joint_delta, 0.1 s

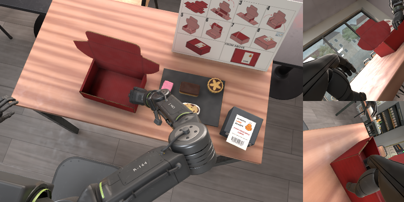R joints 91 50 -141 90 -2 21 39, 487 -233 832, 34 5 -94, -7 100 3, 7, tips 13 32 103, 18 53 105, 3 51 105, -11 50 102, -23 48 92. L joints -48 36 0 121 1 15 19, 331 231 869, 67 -25 -70, -62 34 -71, 48, tips 13 -9 104, 17 -69 106, 3 -70 105, -10 -70 102, -23 -72 92. Torso joints 783. Base. Camera 194 -362 1812, 29 8 -95, 23 -97 -1

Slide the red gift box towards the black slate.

R500500500500500500500504t500498500i500503500m500503500r500503499l500503500 L500500500500500500500499t500499500m500501500r500500500l500501500 B500500500
